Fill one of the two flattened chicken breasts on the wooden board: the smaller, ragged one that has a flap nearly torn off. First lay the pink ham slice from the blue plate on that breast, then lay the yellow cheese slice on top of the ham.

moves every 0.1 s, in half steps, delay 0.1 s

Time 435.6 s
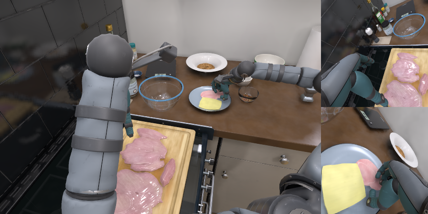C540 R561648440500600501461499592019t517523606i517570608m506544574r490540566l478539560e633598388 L471580337500600500548500412096t515512623i521394624m504394625r487393622l472396602e476576266

hold
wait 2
R504502499
hold
R502504499
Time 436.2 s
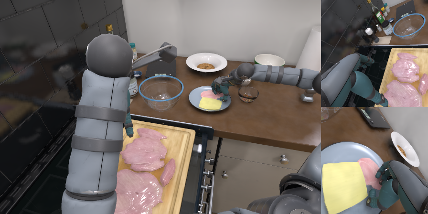C540 R561649440500600501461499592019t517523606i517570608m506544574r490540566l478539560e633599388 L471580337500600500548500412096t515512623i521394624m504394625r487393622l472396602e476576266

R501504498
R501506498
hold
hold
Rt500503500i500498501
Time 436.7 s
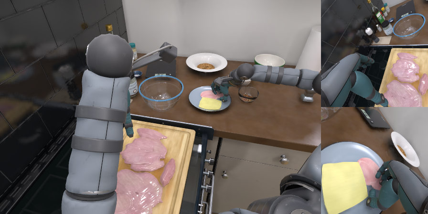C540 R560650440499600502461498592019t517523606i517570607m506544574r490540566l478539560e632599388 L471580337500600500548500412096t515512623i521394624m504394625r487393622l472396602e476576266

Rt500505500i500496501
hold
R503504497i500496501
Rt500502500i500496501
Ri500496501
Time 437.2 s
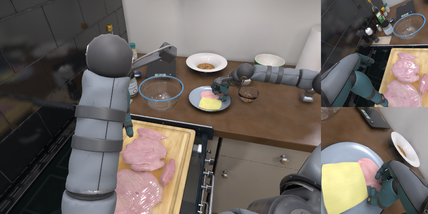C540 R560650440499600502461498592012t517528606i517566607m506543574r490540566l478539560e632599388 L471580337500600500548500412096t515512623i521394624m504394625r487393622l472396602e476576266

Rt500502500i500496501
Rt500503500i500496501
R503502497t501504500i501496501
Rt501504500i501496501
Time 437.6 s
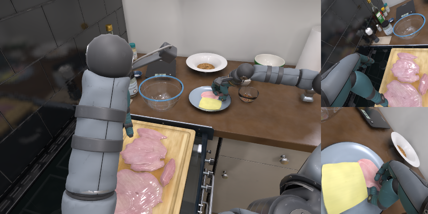C540 R560650440499600502461498592007t517530606i518561607m506543574r490540566l478539560e632599388 L471580337500600500548500412096t515512623i521394624m504394625r487393622l472396602e476576266

R503504497i500496501
Rt500503500i500496501
Rt500503500i500496501
Rt500503500i501496500
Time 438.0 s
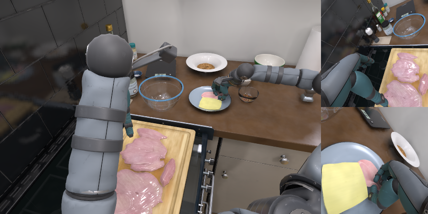C540 R560650440499600502461498592000t518534606i519555607m506543574r490540566l478539560e632599388 L471580337500600500548500412096t515512623i521394624m504394625r487393622l472396602e476576266

R503504497t500504500i500496500
Ri500496500
Rt500504500i500496500
R503504497t500502498i500498499
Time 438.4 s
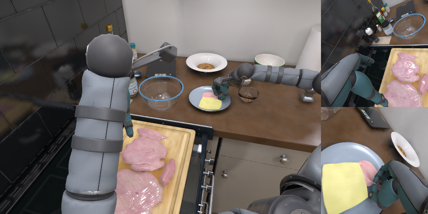C540 R560649440499600502461498592000t518536607i519552608m506543574r490540566l478539560e632599388 L471580337500600500548500412096t515512623i521394624m504394625r487393622l472396602e476576266

R503504497t500505497i501496498m500500498r500501498l501500498
Rm500500497r500500497
R503502497m500500497r500500497l501500497
Rm500500497r500500497
Rm500500497r500500497l501500497
